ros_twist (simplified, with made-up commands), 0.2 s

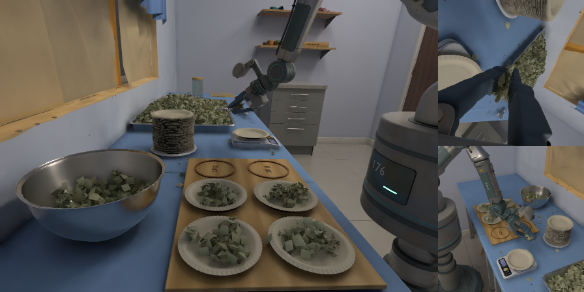R 507 -454 161, 58 -55 -59, 43 -41 80, 11. Base. Camera 617 531 342, -6 -94 -33, -100 5 3

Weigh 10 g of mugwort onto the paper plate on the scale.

twist: {linear: {x: -0.141, y: -0.073, z: -0.120}, angular: {x: 0.02, y: -0.01, z: -0.22}}
gripper: {position: 0.011}
cmd_vel: {linear: {x: 0.000, y: 0.000}, angular: {z: 0.00}}
